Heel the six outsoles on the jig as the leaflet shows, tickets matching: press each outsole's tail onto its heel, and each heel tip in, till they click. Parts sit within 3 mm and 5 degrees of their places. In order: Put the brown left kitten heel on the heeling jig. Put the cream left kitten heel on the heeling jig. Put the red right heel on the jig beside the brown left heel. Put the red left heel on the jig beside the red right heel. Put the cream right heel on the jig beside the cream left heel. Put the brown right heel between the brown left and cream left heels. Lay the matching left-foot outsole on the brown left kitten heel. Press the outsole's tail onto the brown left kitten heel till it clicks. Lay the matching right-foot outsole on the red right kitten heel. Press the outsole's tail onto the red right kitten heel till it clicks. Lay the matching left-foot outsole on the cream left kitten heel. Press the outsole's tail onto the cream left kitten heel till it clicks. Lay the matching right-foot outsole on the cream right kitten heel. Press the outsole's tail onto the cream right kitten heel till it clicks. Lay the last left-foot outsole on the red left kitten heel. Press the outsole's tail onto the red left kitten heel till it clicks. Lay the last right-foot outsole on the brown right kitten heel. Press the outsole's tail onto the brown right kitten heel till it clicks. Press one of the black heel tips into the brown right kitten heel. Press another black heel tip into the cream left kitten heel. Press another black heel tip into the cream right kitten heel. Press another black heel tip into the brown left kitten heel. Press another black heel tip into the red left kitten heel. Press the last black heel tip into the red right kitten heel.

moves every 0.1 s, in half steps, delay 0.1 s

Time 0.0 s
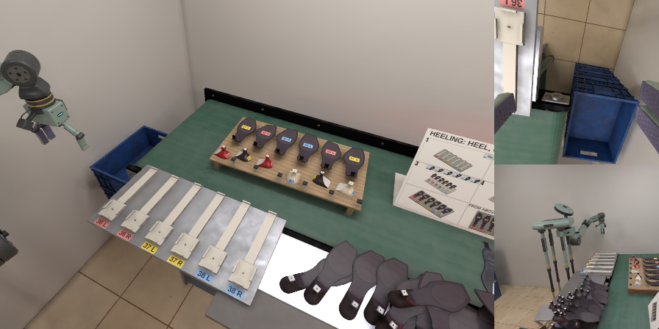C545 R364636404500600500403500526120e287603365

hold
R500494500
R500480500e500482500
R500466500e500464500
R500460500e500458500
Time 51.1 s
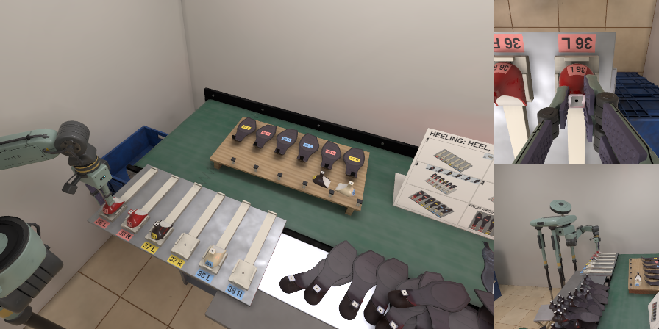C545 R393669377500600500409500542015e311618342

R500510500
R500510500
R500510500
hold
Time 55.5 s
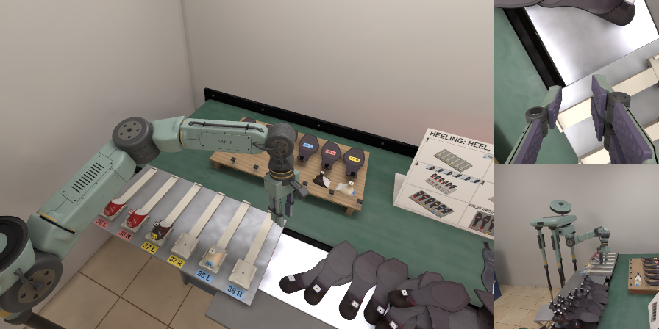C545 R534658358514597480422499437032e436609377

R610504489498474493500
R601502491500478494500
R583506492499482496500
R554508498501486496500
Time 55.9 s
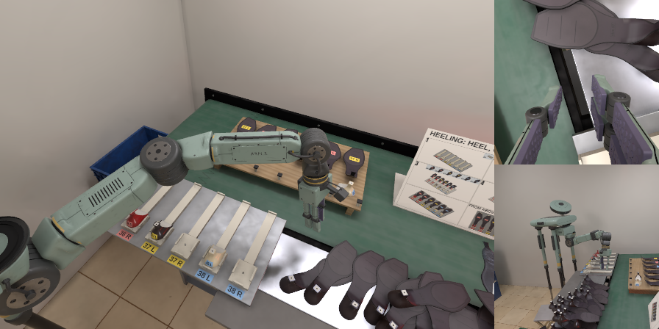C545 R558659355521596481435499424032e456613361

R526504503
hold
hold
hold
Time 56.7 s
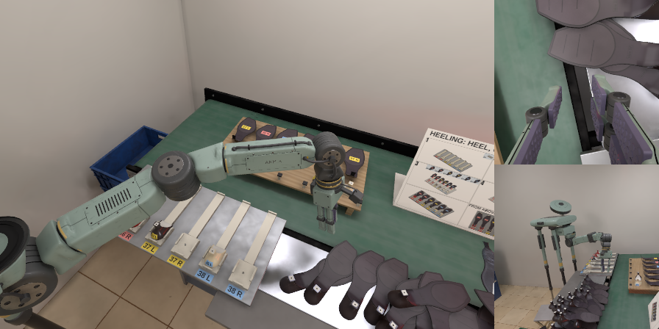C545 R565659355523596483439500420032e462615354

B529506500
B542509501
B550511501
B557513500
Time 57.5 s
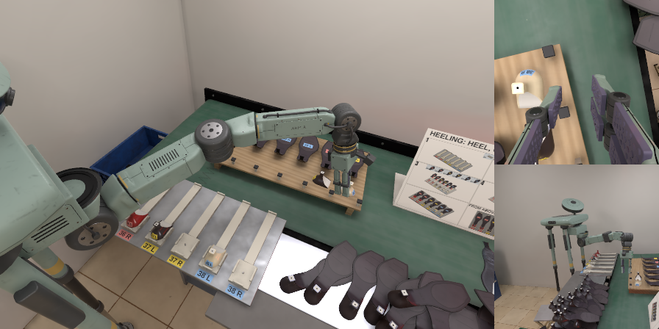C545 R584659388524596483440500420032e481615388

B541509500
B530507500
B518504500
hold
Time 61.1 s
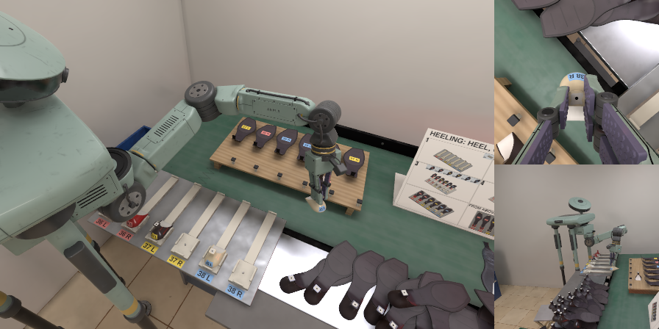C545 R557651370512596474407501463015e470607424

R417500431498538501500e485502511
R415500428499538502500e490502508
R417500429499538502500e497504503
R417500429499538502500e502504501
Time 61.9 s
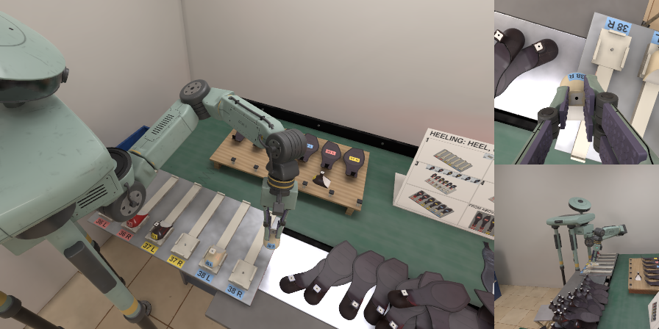C545 R522652341497596471401501515015e466607427

R424532435499534502500e526512488
R434546444499530502500
R460556465498518501500
R487552488498506501500
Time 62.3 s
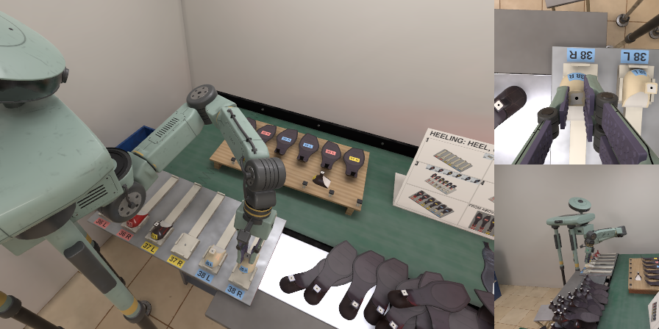C545 R505660327488596474409500541015e472609424

R497532497
R500510500
hold
hold
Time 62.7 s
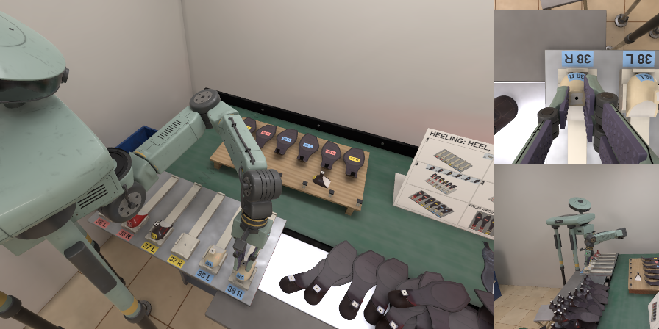C545 R504666326488596473409500542015e473613424

R499506502
R498512501
R498514501
R500514500
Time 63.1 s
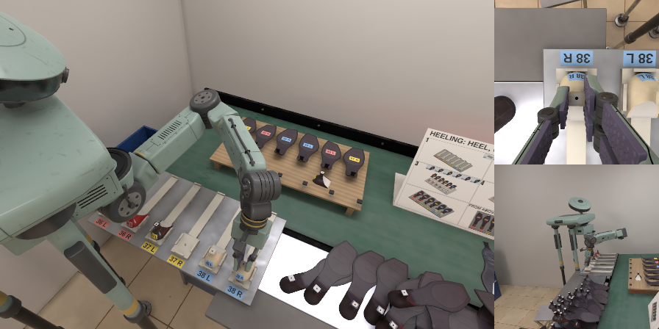C545 R503668326488596473409500542015e473614424

R502512501
R500510500
R500510500
R500510500
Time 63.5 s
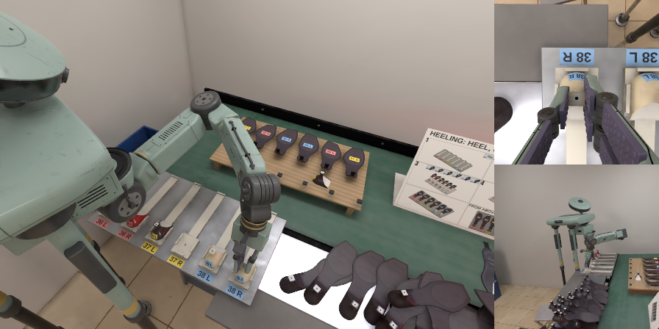C545 R504670326488595473409500542015e473615425

hold
hold
R500500500
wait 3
R500500500500500500514
hold
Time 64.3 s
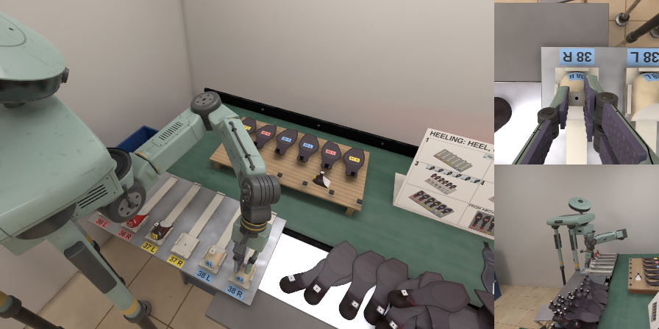C545 R504671326488596473409500542015e473615425

hold
hold
hold
hold
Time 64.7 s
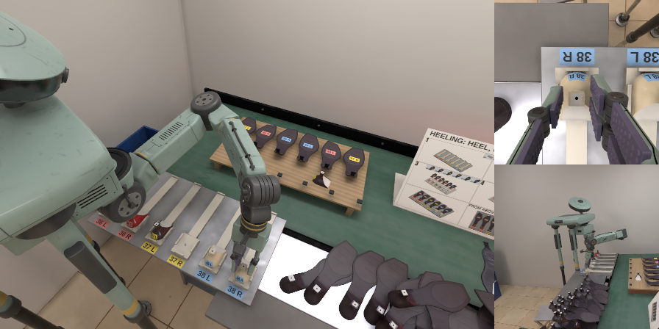C545 R504671326488596473409500542029e473615425

R500490500500500500503
R500466500
R507450512502506499500
R529452539505520497500
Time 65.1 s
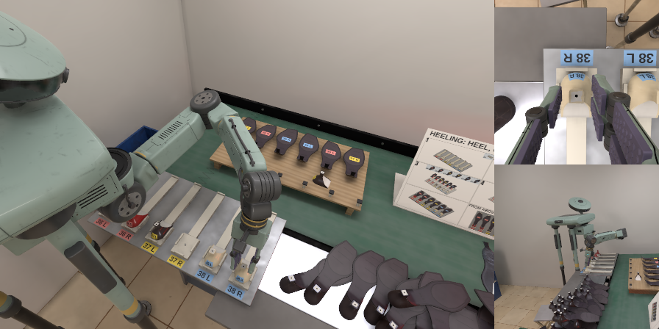C545 R504666327488596473410500543032e473614425

R549466564505534497500
R562482580505542497500e501514502
R567492585507544496500e504510499
R571496586508546494500e507510498
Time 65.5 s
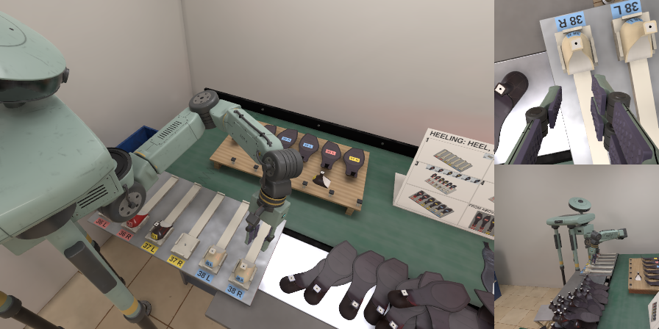C545 R515659341484597480424501565032e472615425

R569498586508546494500e507508498
R570502588506546493500e502484494
R569504586506546491500e497476495
R570502588507546489500e500480494
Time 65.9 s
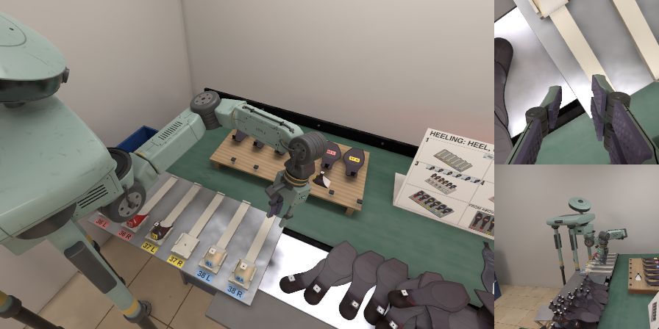C545 R530659360483598490450501586032e473615425

R570500588504546491500e502478492
R568500588504546491500e506488491
R570500588505546489500e510502492
R569504586503544490500e515510491
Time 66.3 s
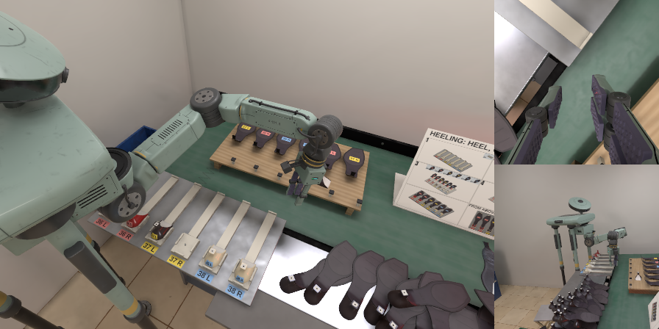C545 R545658380488599497483501599032e474611423

R571502586503546490500e517510490
R572502589501548490500e520510487
R569504586501546490500e523508483
R570504588501546490500e526510478
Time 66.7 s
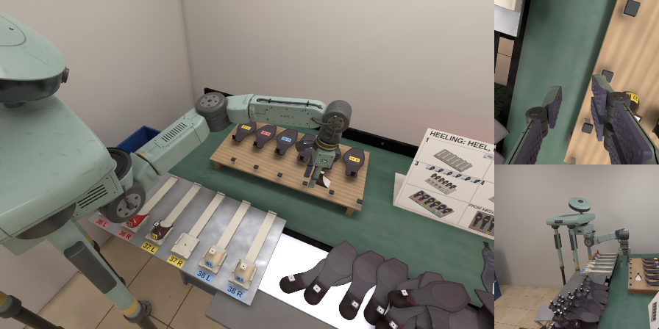C545 R560659398493600500517501598032e478614421

R566504579501542490500e532510473
R552508561500534492500e525510475
R536508544500524494500
R519504523
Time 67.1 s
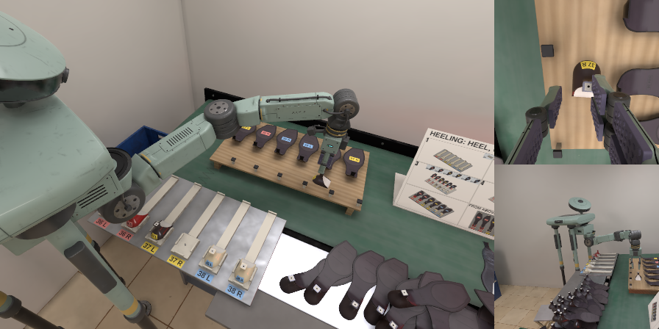C545 R572659413498600499542502591032e484616415

R507502506
hold
R500502500502500499500
hold
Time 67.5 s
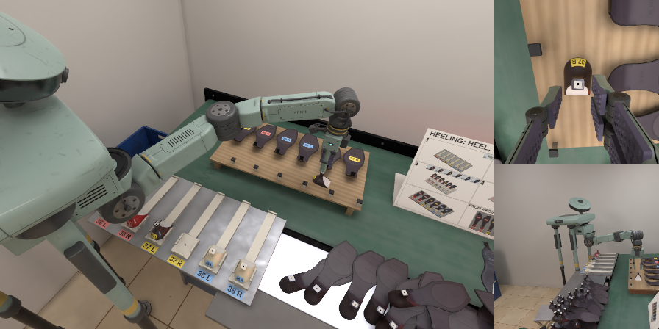C545 R574660415500600499546501589032e486616414

hold
R502522501500502500500
R504544501500504500500
R503550503
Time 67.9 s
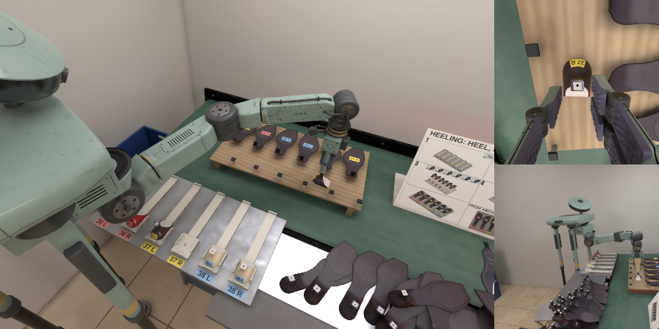C545 R574662415500600500547500588032e485617414

R502538501
R501524498
R500514500500500500475
R500508500
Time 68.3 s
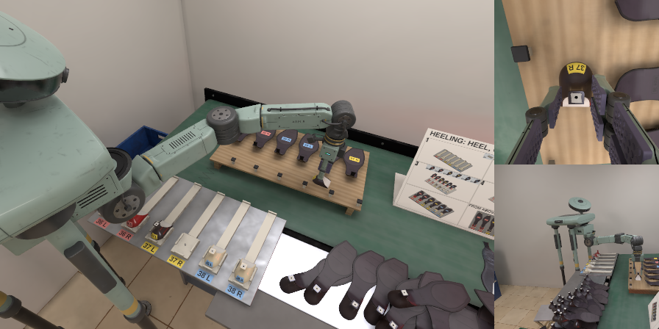C545 R575671416500600500548500588032e485622415

R500504500
R500502500
hold
hold
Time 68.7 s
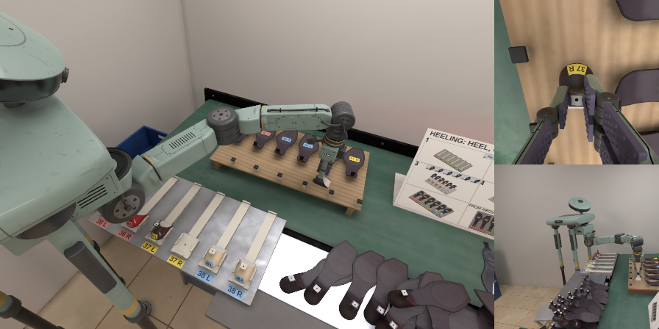C545 R575671416500600500548500588016e485623416

hold
hold
R500472500e502478494
R499442498
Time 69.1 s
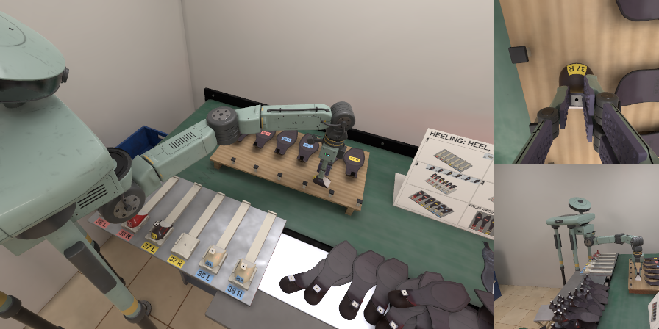C545 R575671416500600500548500588015e485623416

R492424490500496500500
R483432477500490500500
R467452452500480500500
R450474429500470500500e461478531
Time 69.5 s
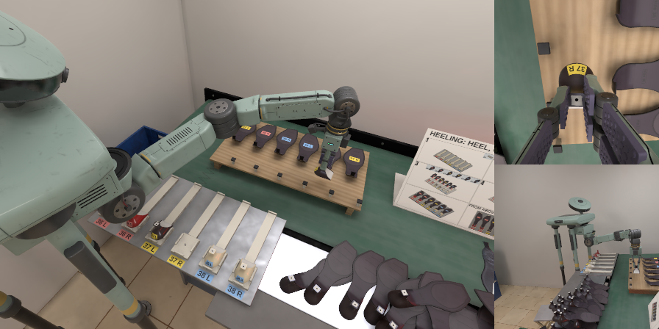C545 R573658413500600500545500589015e484615415

R440490420499466502500e461482531
R438494414498464501500e466490526
R440498414498464501500e472492520
R439500416498464501500e478490515
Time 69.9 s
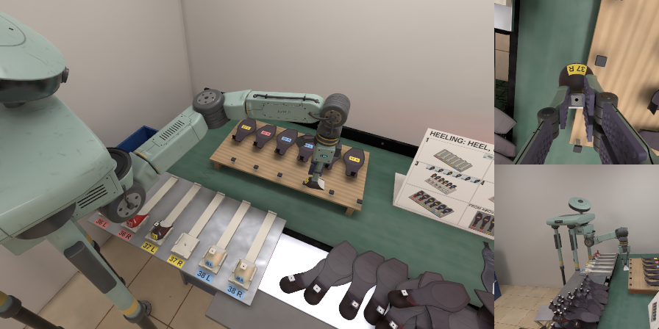C545 R561654396501600501522499598015e476612422

R439500416498464501500e483488510
R438500414498462501500e486486505
R440500414498462501500e492484500
R440500414497464503500e495482497
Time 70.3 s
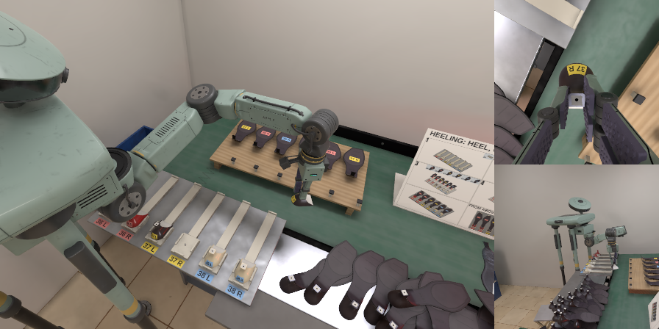C545 R546654375501600501490499600015e471609424

R440500414498464501500e500480492
R442500415498464501500e503478488
R440500414498464501500e506474483
R438500412498464501500e511476480
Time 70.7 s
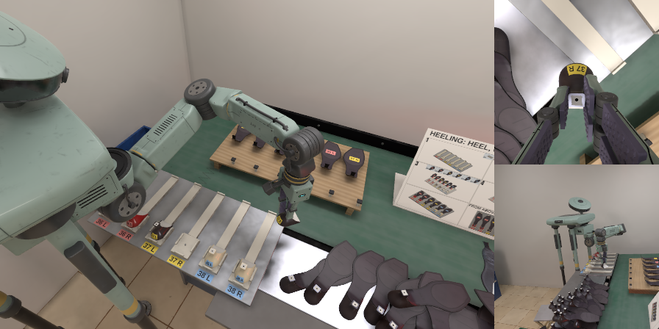C545 R532654357500600501464500593015e471604422

R440500414498464501500e523500481
R441500417498464501500e529502476
R438502414499464502500e535502470
R440500414500464500500e541502463
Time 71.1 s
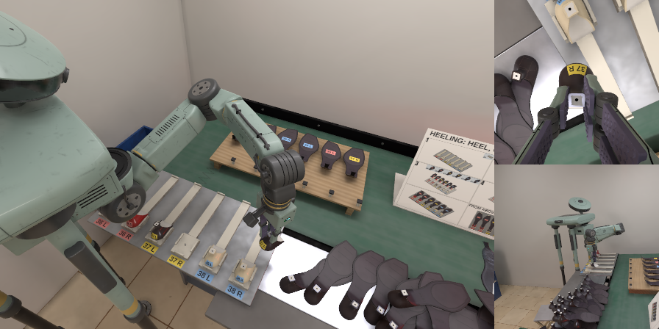C545 R519654338500600500440500580015e475601418

R442500415498464499500e544506460
R443502419498466501500e545506456
R451504434499472502500
R465504452499480502500
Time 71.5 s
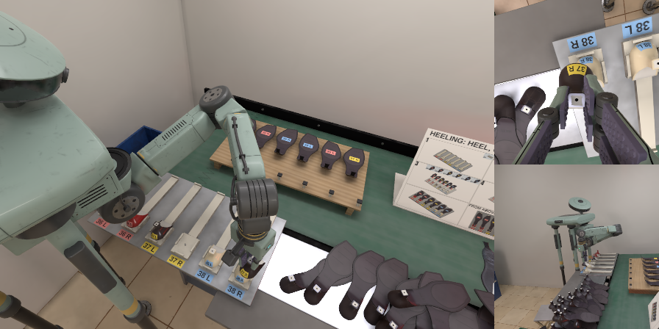C545 R506654320500600500421500562015e484601409

R482502475498488501500
R494500490498496499500
hold
hold
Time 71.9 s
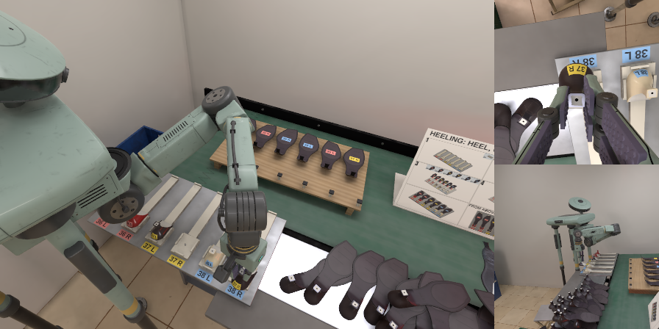C545 R502654315500600500417500556015e487599404

hold
B498504502
B496511506
B493519511
B490525514
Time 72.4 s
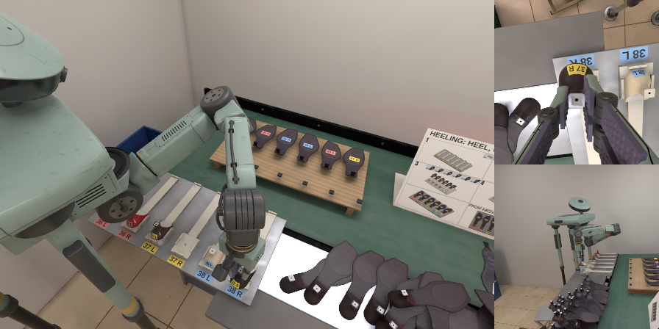C545 R501655317500600500417500555015e484599405

B487531517
B486535519
B485537521
B485537521
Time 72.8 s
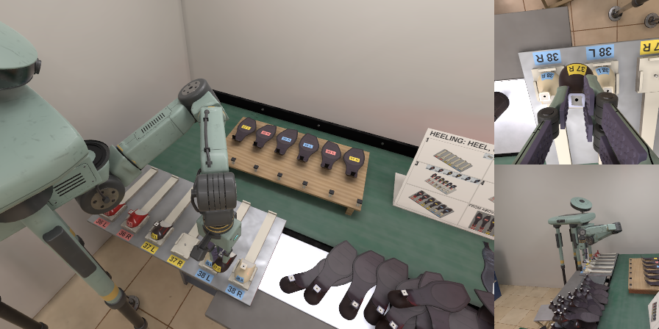C545 R487654328500600500414500551015e466599415

B485537521
B486534519
B488529516
B490524514
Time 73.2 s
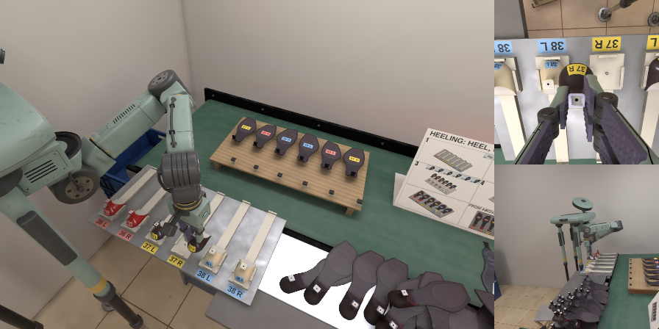C545 R471654339500600500411500546015e442599426

B492519511
B495512507
hold
hold
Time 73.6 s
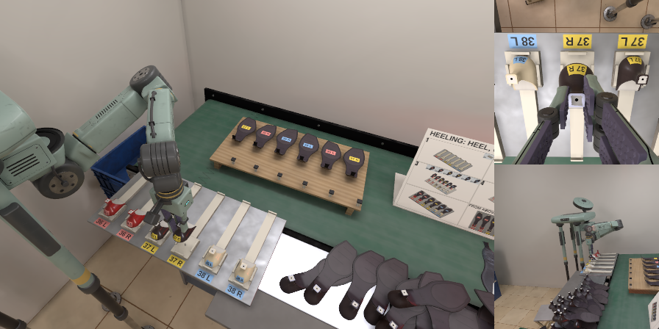C545 R459654346500600500409500542015e430599431

hold
hold
hold
hold
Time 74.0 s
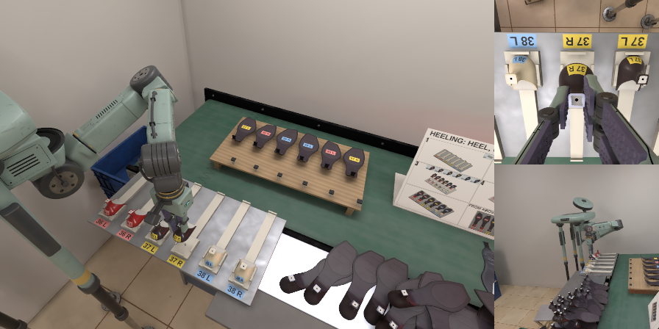C545 R460654346500600500409500542015e430599431

R500520500
R499540502
R499548502
R499546502
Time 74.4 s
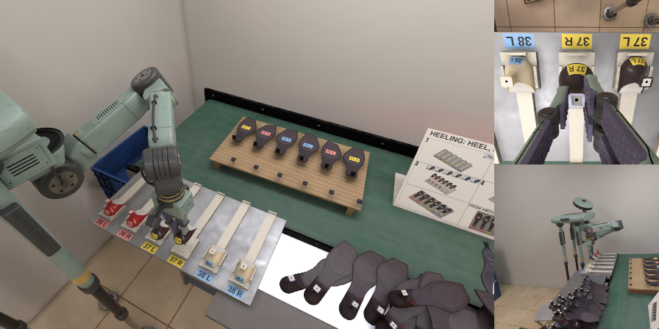C545 R459659346500600500409500542015e431601432

R500538500
R500528500
R499522502
R499516502
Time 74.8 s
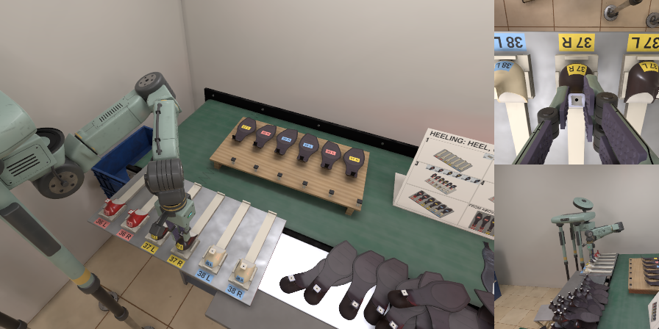C545 R459667346500600500409500542015e432605432

R500512500
R500510500
R500510500
R500510500
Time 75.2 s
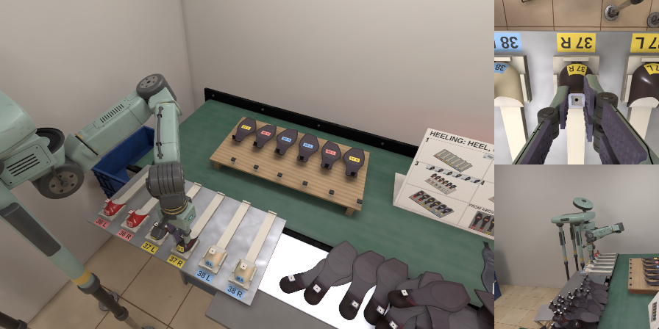C545 R459670347500600500409500542015e432606433

hold
hold
R500500500
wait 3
R500500500500500500514
hold
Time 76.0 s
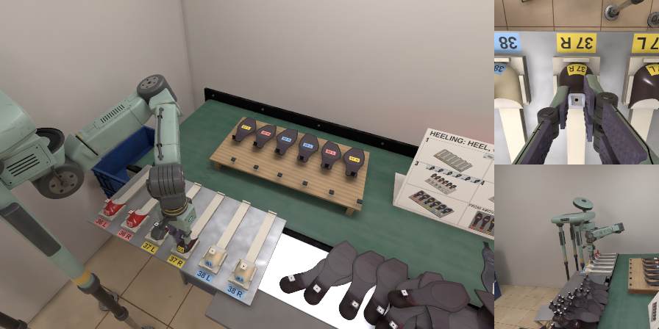C545 R459671346500600500409500542015e432607433

hold
hold
hold
hold
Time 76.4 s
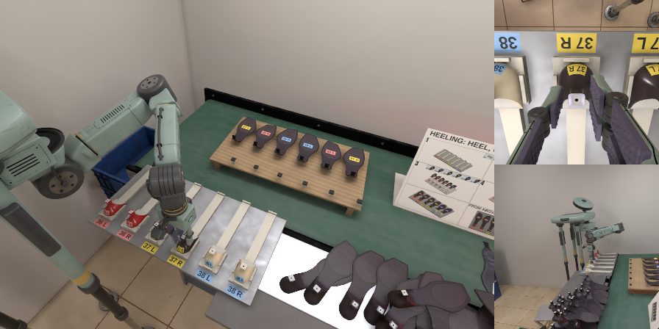C545 R459671346500600500409500542029e432607433

R500490500500500500533
R500468500
R505452514
R513454545
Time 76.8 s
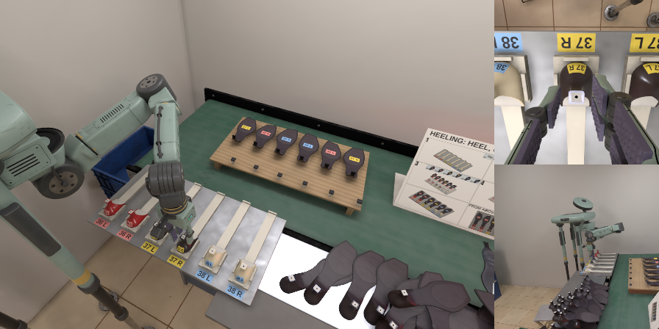C545 R459668346500600500409500542037e432606433

R520468573
R526482591
R530490601500498500500e437512550
R530496601
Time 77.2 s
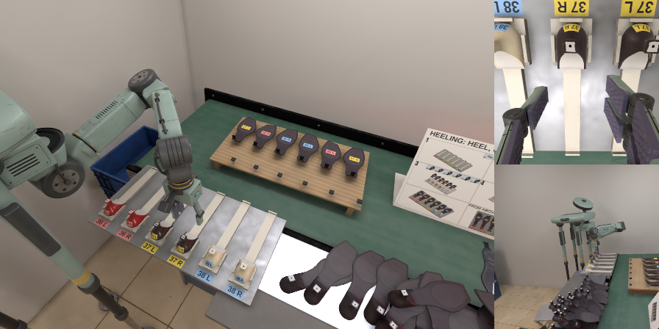C545 R463661358500600500409500542062e422607441

R529498605
R529500603
R531500605
R530502601
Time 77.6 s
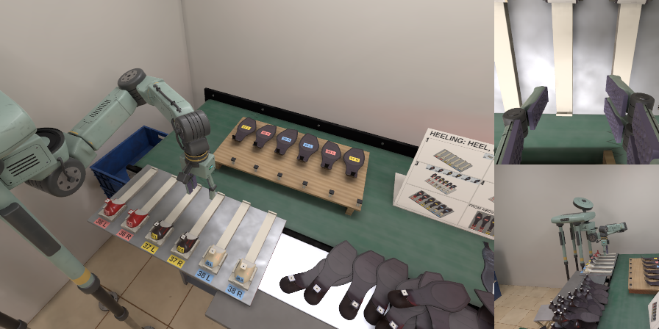C545 R470660384500600499409500541062e410611450

R529502603502498501500e465506516
R529500603
R530498601
R529500603
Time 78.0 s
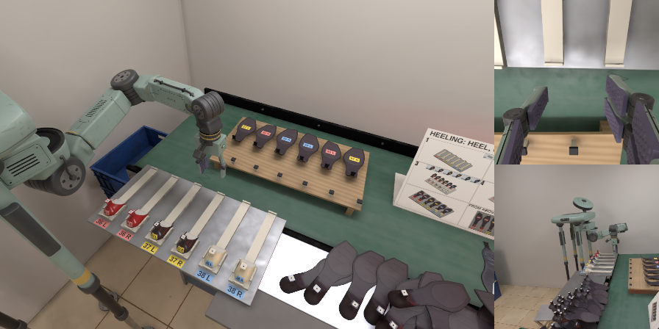C545 R476660404500600499409500541062e402614455

R529502603e488506505
R529502603e491502504
R531500603502498499500e498504501
R531500603e504504499
